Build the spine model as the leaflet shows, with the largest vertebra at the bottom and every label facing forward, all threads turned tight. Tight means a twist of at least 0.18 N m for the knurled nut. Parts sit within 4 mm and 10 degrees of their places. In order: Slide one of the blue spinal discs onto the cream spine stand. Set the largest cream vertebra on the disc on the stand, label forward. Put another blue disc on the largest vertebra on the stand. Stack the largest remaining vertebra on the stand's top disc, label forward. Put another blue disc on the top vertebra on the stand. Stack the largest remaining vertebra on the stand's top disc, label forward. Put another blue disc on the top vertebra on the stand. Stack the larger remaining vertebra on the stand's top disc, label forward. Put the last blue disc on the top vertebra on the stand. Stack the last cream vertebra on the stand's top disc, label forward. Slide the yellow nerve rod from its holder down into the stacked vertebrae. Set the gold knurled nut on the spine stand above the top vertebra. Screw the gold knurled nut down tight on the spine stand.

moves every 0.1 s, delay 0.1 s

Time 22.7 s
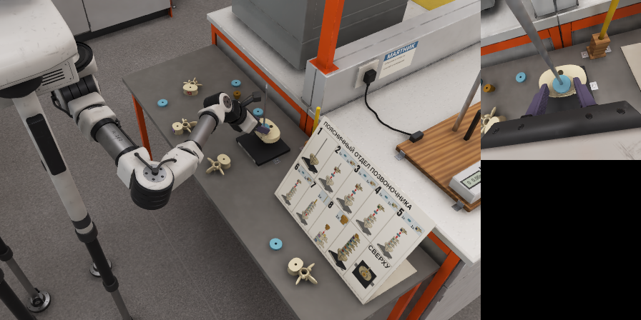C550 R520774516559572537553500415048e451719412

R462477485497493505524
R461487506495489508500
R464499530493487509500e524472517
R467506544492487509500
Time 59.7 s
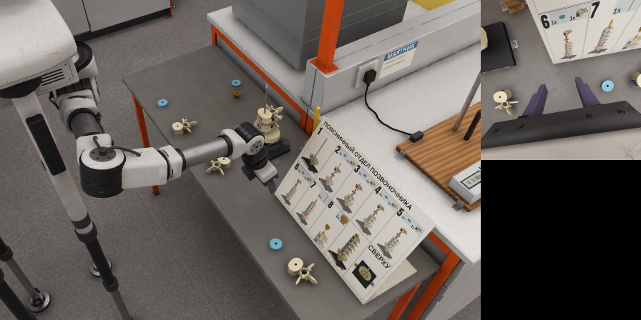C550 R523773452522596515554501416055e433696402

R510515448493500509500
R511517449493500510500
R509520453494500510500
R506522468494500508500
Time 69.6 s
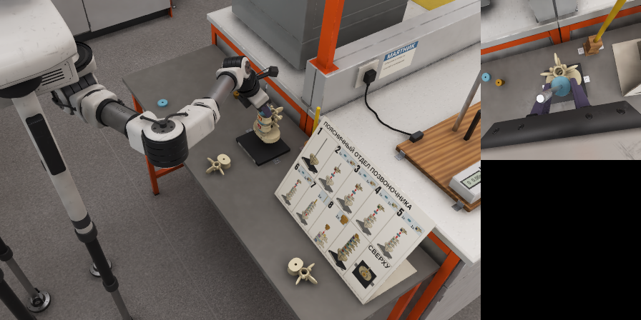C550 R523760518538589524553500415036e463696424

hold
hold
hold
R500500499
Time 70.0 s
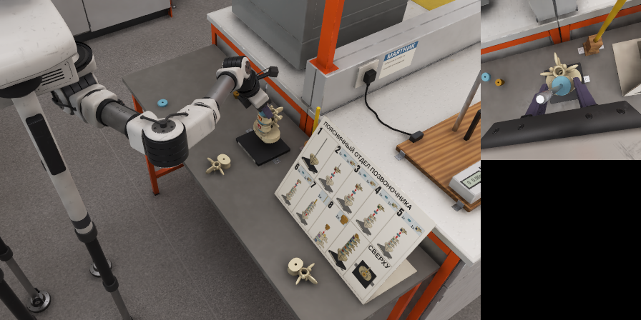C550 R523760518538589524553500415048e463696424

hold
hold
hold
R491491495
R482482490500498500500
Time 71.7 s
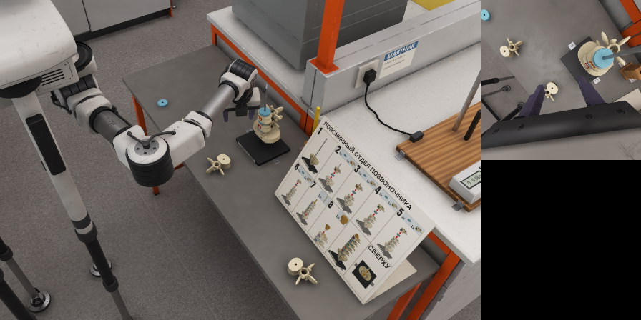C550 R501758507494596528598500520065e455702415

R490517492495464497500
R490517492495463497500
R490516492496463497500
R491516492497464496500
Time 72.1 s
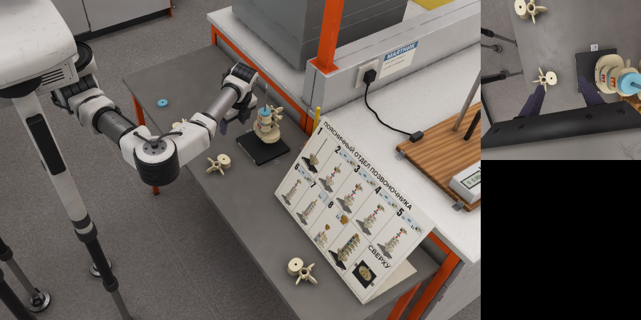C550 R497765503486598516575500567065e458705418

R491516492497464495500
R492516493497464495500
R493516493498464495500
R493517493499464495500e498508498
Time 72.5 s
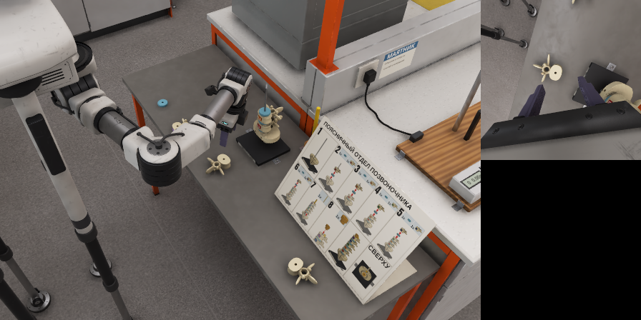C550 R493772500487599504531500595065e459706418

R494517494500465495500
R494517496500465495500
R497517497501464495500
R498517498502465495500
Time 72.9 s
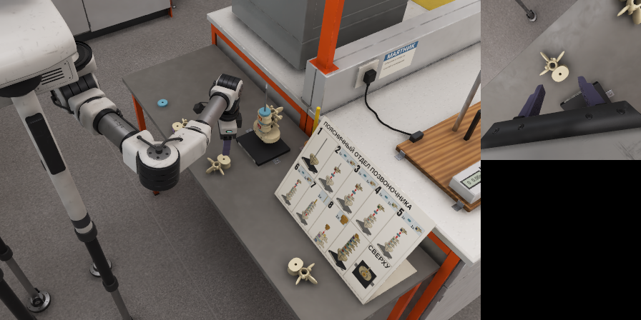C550 R491779498493600499480500598065e458709417

R499514499502472496500
R500510500501480497500
R500505501501489498500
R500502500
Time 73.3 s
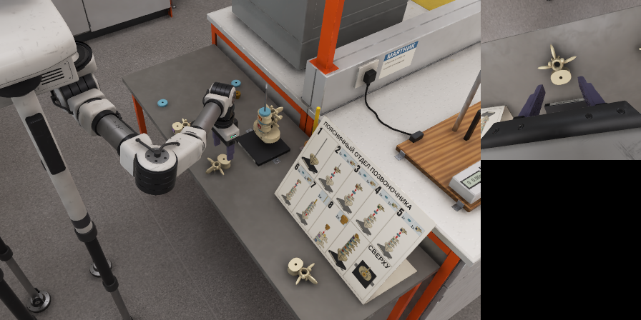C550 R490785497500600500442500581065e456711416

hold
hold
hold
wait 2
R500511501
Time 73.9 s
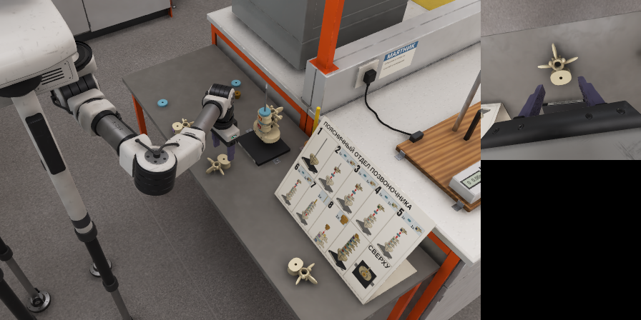C550 R490785497500600500439500579065e456711415

R500522501e502515503
R500526500
R500522499
R500518499
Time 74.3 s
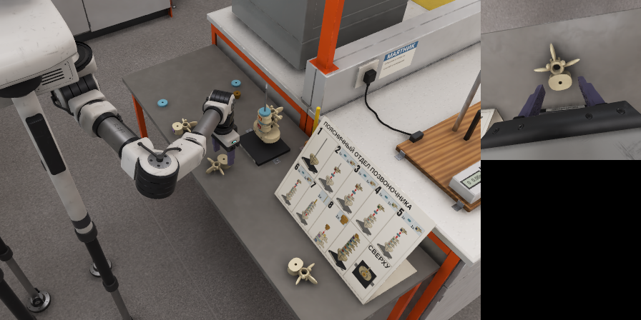C550 R490793497500600500439500579065e456715416

R500515500500499500500
R500510501
R500504500
R500501500
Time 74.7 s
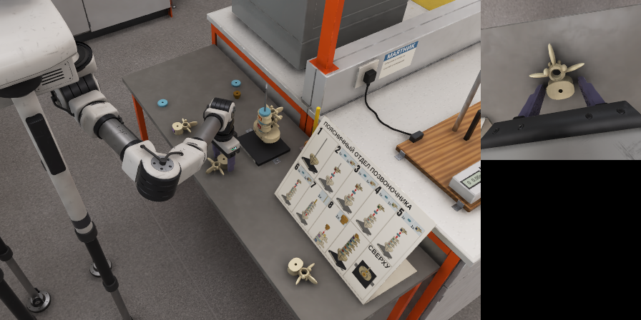C550 R490799497500600500439500579065e457718417

R500500499500500500497
hold
R500500500
hold
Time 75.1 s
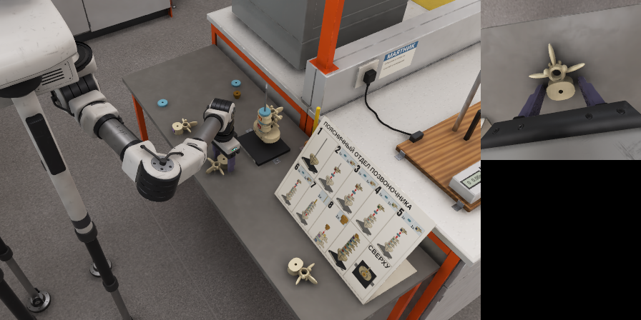C550 R490799497500600500439500579065e456718417

R500500500500500500497
hold
R500500500500501500497
hold
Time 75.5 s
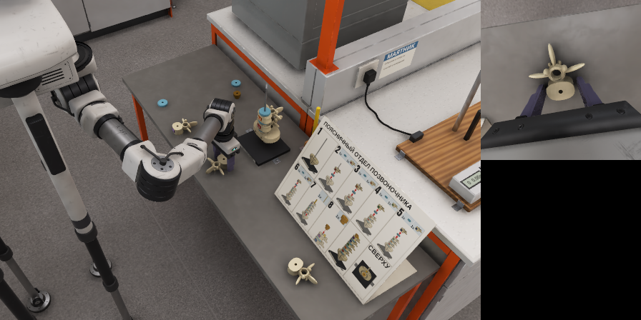C550 R490799497500600500439500579060e456718417

R500500500500500500497
hold
R500500500500500500497
hold
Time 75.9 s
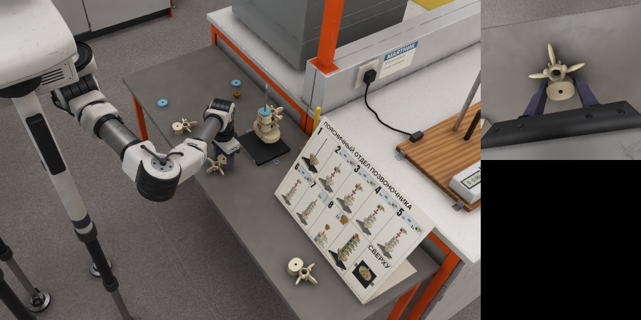C550 R490799497500600500439500579054e456718417

R500500500500500500497
hold
R500500500500500500497
hold
R500500500500500500497
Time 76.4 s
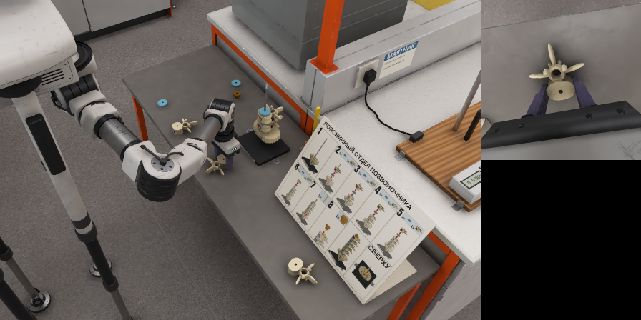C550 R490799497500600500439500579046e456718417

hold
hold
R500500500500500500497
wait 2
R500492500500509500500
R500483500500520500500
R501474501500529500500e498497498
R502470503500534500500
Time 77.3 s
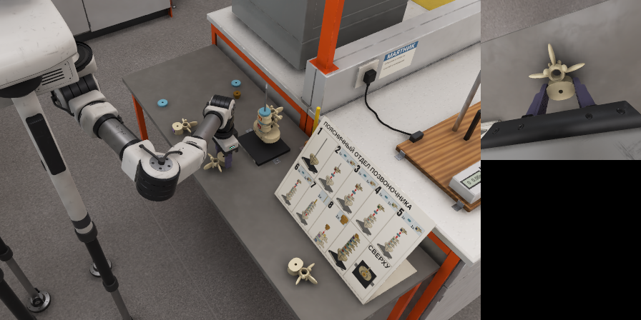C550 R491795497500600500455500589046e456717416

R504469504500536500500
R505469504500536500500
R506469505500537501500
R506469506500537501500
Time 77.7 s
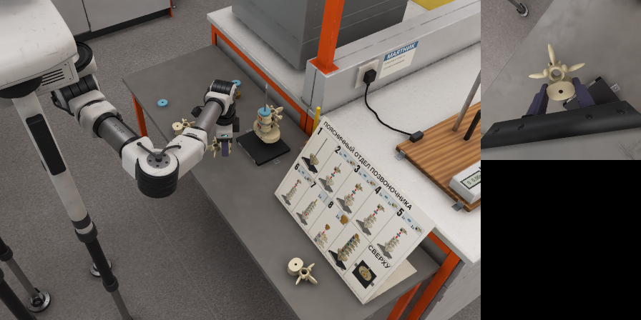C550 R492781499501600500505500600046e457714416

R507469507500537500500e507490506
R507469507500537500500e507490506
R507470508500537500500
R508470508500537500500
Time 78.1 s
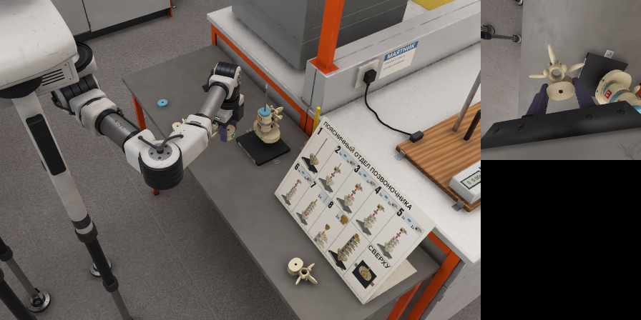C550 R495768502500600500556500583046e459710419

R507470507500536500500
R507469507500536500500
R507470507500537500500
R507470508500537500500
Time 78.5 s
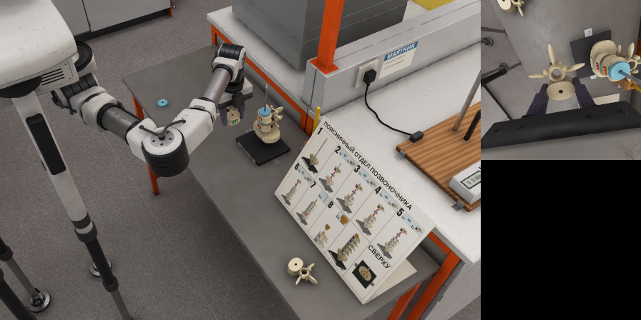C550 R498756505500600500590500543046e462702422

R508470507500537500500
R508469507500537500500
R507469507500537500500
R507470507500537500500
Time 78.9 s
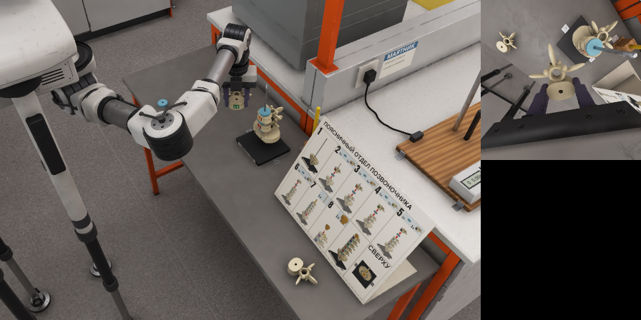C550 R501743508500600499600500491046e464693426

R509472509501536500500
R510475510500536500500
R513480512500537500500
R515486515500535500500
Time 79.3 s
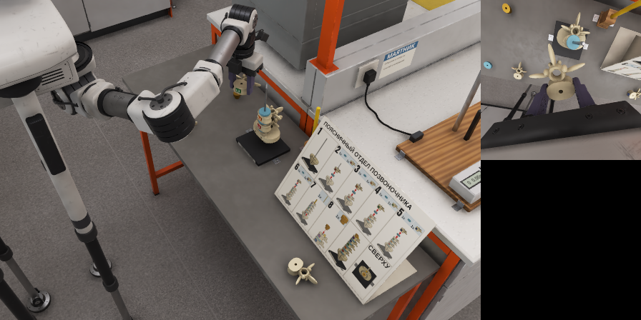C550 R505732512499600500581500442046e465684431

R515493514500529499500
R511497512500521499500
R506499506500511500500
hold
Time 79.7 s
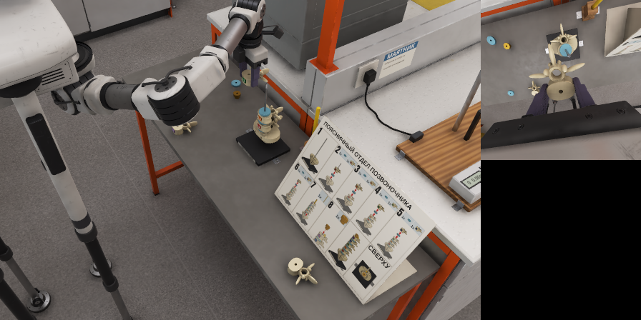C550 R510729517500600500554500416046e468678438

hold
R500500500
hold
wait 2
R513501500500500500496
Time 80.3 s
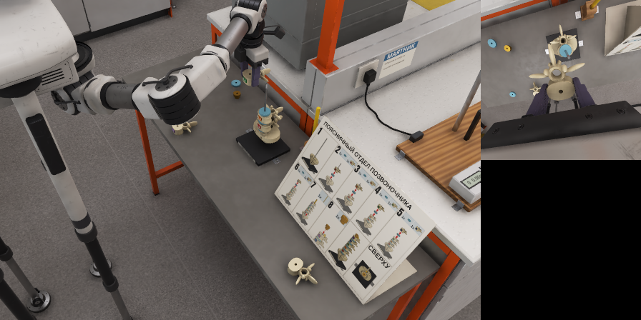C550 R510729517500600500553500415046e468678439

R525502501500500500509
R531503501
R527504500
R516505500
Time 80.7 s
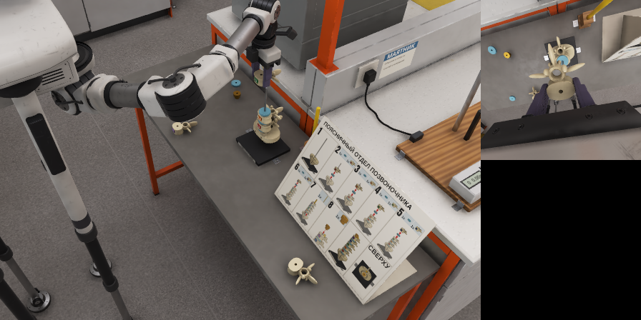C550 R520730518499600500553501415046e471679442

R506507500
R501509500
R500509500
hold
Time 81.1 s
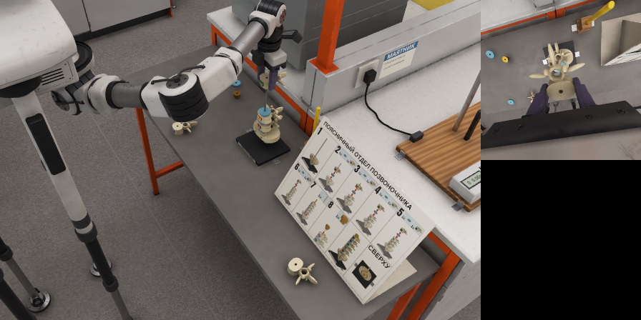C550 R523733518499600500553500415046e472681444

R500502500
R500500500
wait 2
R500510500501500498500
R500520500503500495500
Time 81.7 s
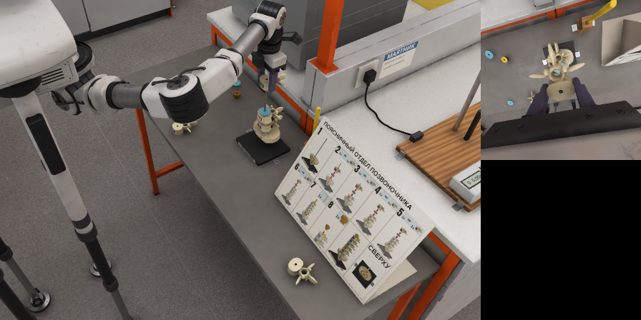C550 R523734518499600500553500415046e473682444

R501522500506500490500
R501517500509500486500
R502514500510500484509e485515471
R502514500510500484500e485517473
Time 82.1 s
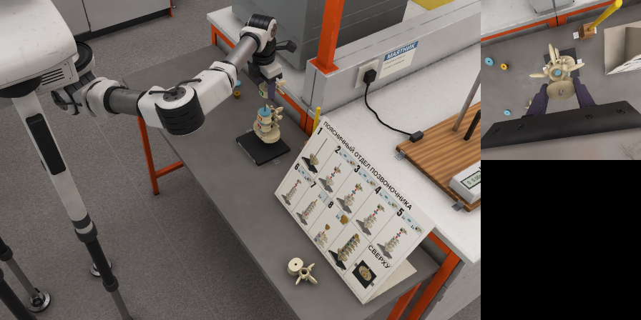C550 R523742518513599508553500415047e470686436

R502514500510500484500
R501515500510500484500
R501522500507500489500
R500529500
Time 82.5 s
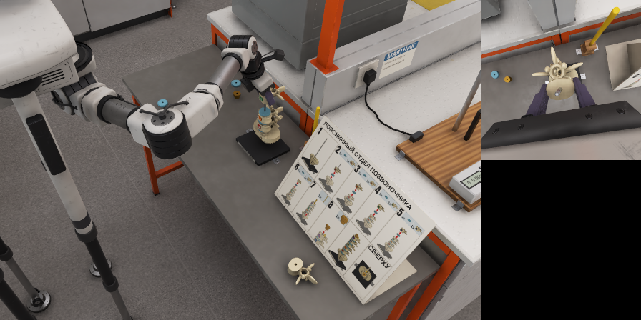C550 R524749518537590523553500415047e462695423

R500525499
R500517499
R500508499
R500504499500500500513
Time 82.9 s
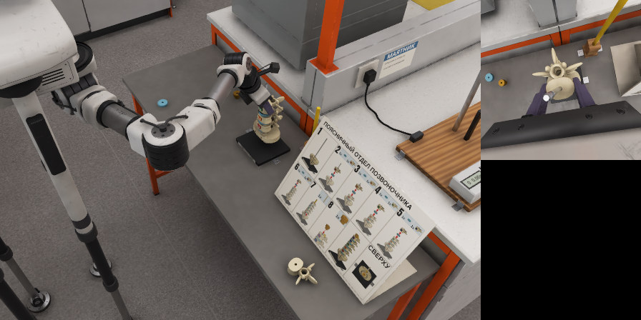C550 R524757518538589524553500415047e463699423

hold
hold
R500500500
hold
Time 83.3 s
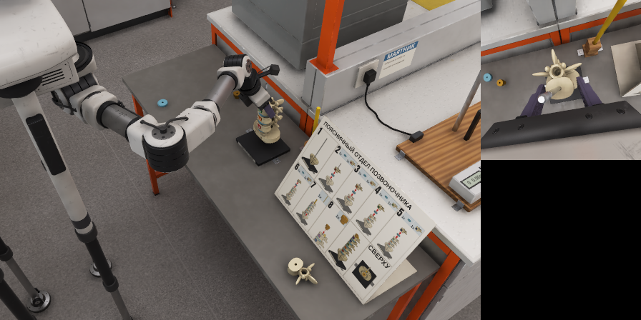C550 R524758518538589524553500415060e462699423

hold
R490490494
R480480489
R468475485499500501500
R464478488498500503497
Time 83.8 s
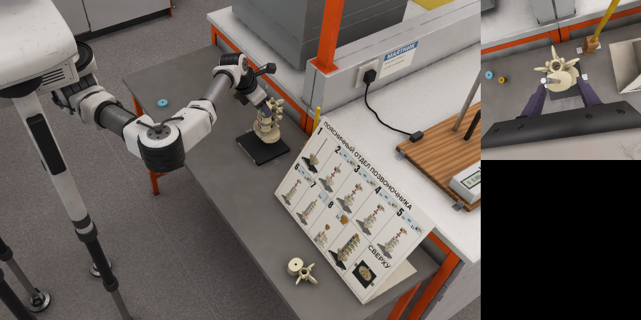C550 R520755516539589524553500415060e459697420

R473493511498500503496
R485510537498500504500
R493520552498499504500
R495521553498499503497
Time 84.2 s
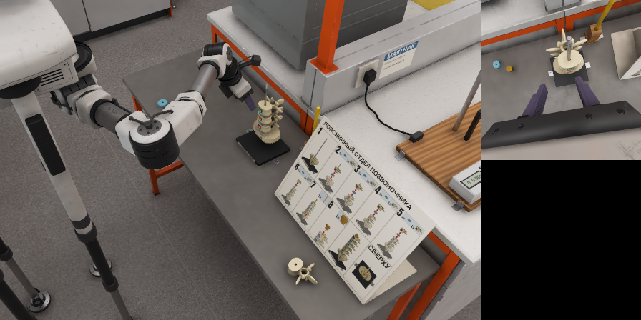C550 R509751519535591522553500415056e460692422

R494520552498500503500
R495519552498500503500
R495519553498500503500
R495519552498499503500
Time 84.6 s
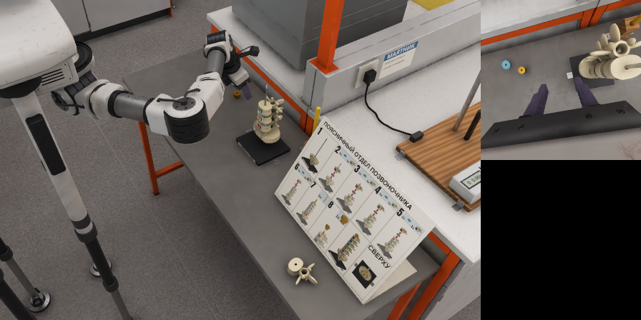C550 R507760541530593519553500415053e475695442

R495519552499499503500
R495520552499500503500
R495520552498500503500
R495519552498499503500
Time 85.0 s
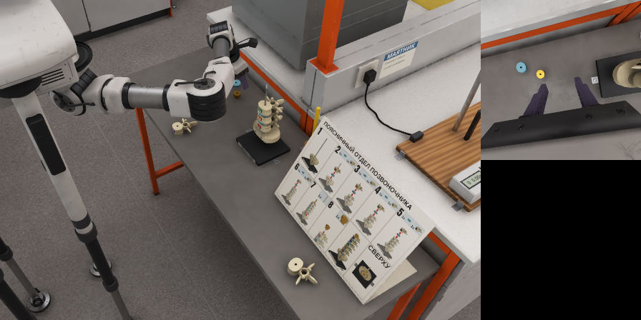C550 R504768563526595517554500416053e484699465

R495519552498499503500
R495520551499500503500
R495521550499500503500
R495523546498499502500
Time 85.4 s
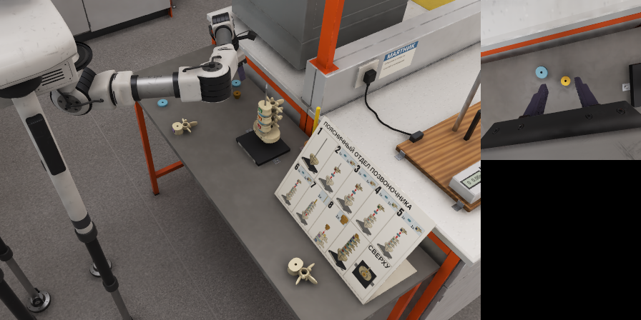C550 R502776585521597514554500416053e486705489

R497525532499499502500
R499524516499500502500
R501515504
R500506501
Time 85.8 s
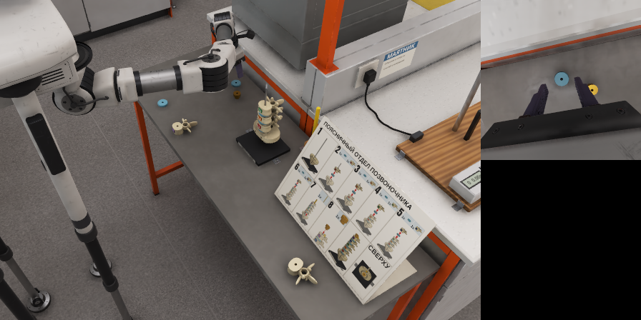C550 R500786599517598511555500416053e484712504

hold
hold
hold
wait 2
R501512499
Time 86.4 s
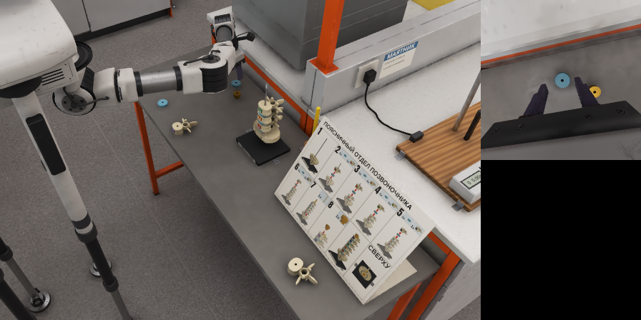C550 R500788599517598511555500416053e484713505

R501525499
R501528499
R501521500
R500512500
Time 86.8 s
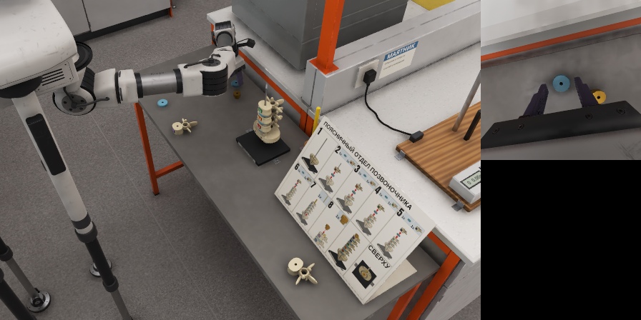C550 R501796599517598511555500416053e483717506

R499506500
hold
hold
R500500500500500500497
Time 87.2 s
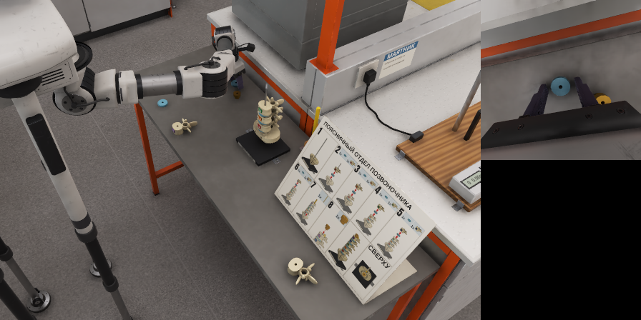C550 R501799599517598511555500416053e483719506

hold
hold
hold
R500500500500500500497
hold
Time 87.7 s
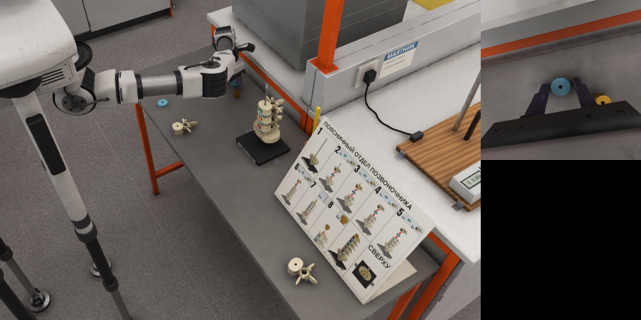C550 R501799599517598511555500416047e483719506

R500500500500500500497
hold
R500500500500500500497
hold
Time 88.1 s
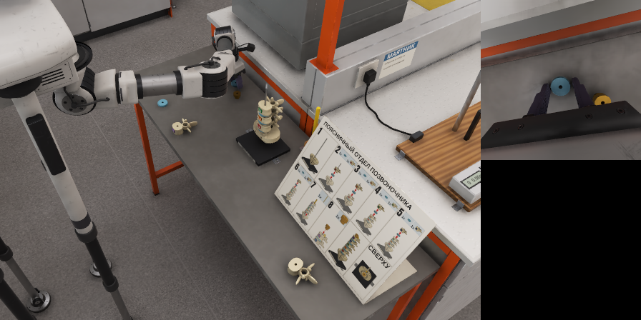C550 R501799599517598511555500416040e483719506

R500500500500500500497
hold
R500500500500500500497
hold
R500500500500500500497
hold
R500500500500500500497
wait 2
R500485499
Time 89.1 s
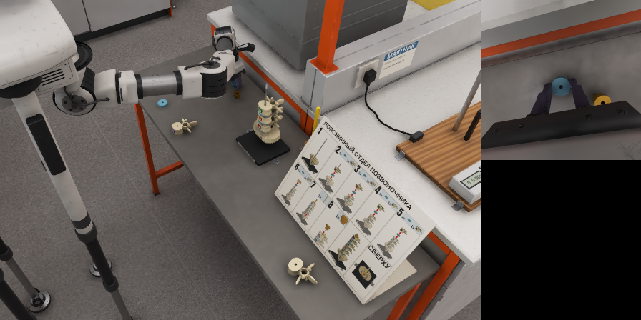C550 R501799599517598511555500416036e483719506

R501470495
R502459484
R504459473
R505461464
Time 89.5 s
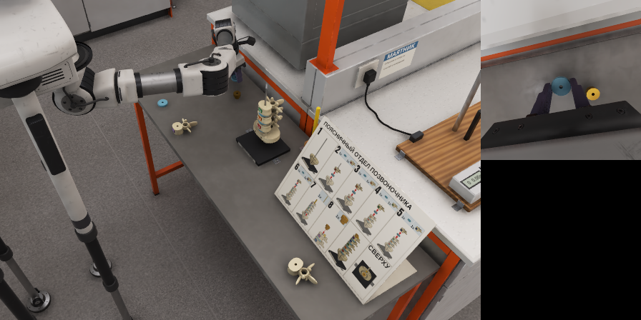C550 R501789596517598511555500416036e484713502

R506465458500501500500
R506466455
R506467454
R506467454
